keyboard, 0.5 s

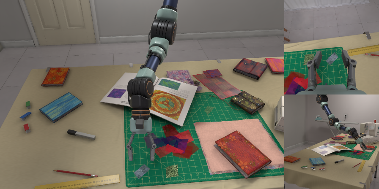R -8 650 429, 1 73 -68, -100 0 -1, 60. Camera 750, -1 65 76, 100 1 0

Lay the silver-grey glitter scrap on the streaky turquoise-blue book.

> f42
